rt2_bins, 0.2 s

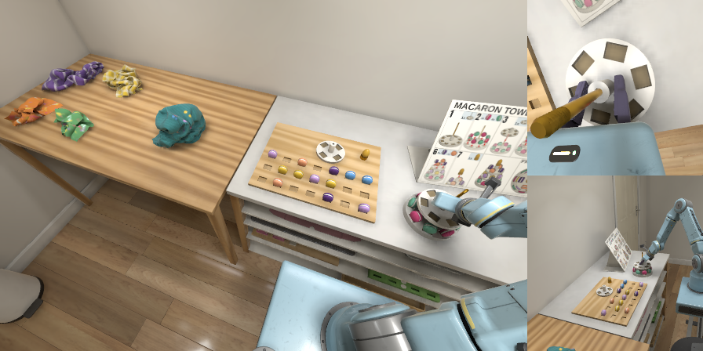R 506 -230 97, 62 -8 -78, -13 -99 0, 38. Base. Camera 8 209 712, 54 20 -82, 34 -94 0

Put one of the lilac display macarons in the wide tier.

0 114 130 137 128 128 129 131 128 128 128
